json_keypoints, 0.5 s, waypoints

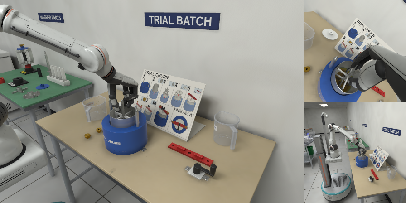R 519 -226 205, -1 1 -100, 100 4 -1, 35, tips 22 38 177, 34 94 178, 9 94 178, -14 57 94, -31 56 84. Base. Camera -45 -884 641, 69 58 -44, 63 -78 -3
{"arm": {"points": [520.0, -227.0, 325.4, 491.9, -227.2, 205.6, 546.4, -225.0, 205.2], "thumb": [21.6, 38.5, 176.9], "index": [33.9, 94.2, 178.1], "middle": [9.0, 94.4, 177.7], "ring": [-13.9, 57.2, 93.8], "little": [-30.6, 55.7, 84.5]}, "base": [0.0, 0.0, 0.000]}

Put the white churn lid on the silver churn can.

{"arm": {"points": [520.9, -227.4, 353.2, 488.2, -227.8, 233.4, 551.9, -225.2, 233.0], "thumb": [21.6, 32.2, 176.9], "index": [33.9, 101.2, 178.1], "middle": [9.0, 101.4, 177.6], "ring": [-14.0, 57.4, 93.3], "little": [-30.0, 55.4, 83.9]}, "base": [0.0, 0.1, 0.000]}
